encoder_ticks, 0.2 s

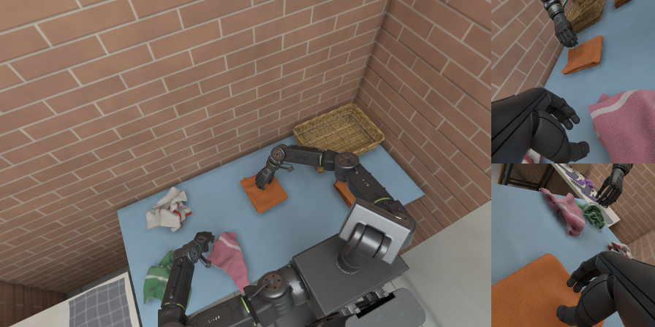R joints 73 15 -92 55 117 -62 -77, 553 0 97, 0 0 -100, -26 96 0, 27, tips 13 20 104, 17 59 105, 4 59 105, -10 60 102, -23 61 92. L joints 59 94 -85 117 101 -33 -35, 390 356 143, 0 0 -100, -70 71 0, 26, tips 13 -20 104, 18 -58 105, 3 -59 105, -11 -59 102, -24 -60 92. Torso joints 779. Base. Camera -11 277 1328, 50 -17 -85, -42 -90 -7
2878,2215,1001,2678,3380,1344,1169,27,13,20,104,17,59,105,4,59,105,-10,60,102,-23,61,92,2721,3123,1084,3383,3203,1672,1649,26,13,-20,104,18,-58,105,3,-59,105,-11,-59,102,-24,-60,92,779,0,0,2048

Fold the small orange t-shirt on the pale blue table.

2901,2186,957,2664,3401,1280,1072,27,13,19,104,17,59,105,4,59,105,-10,60,102,-23,62,92,2722,3123,1084,3383,3203,1672,1649,26,13,-20,104,18,-58,105,3,-59,105,-11,-59,102,-24,-60,92,778,0,0,2048
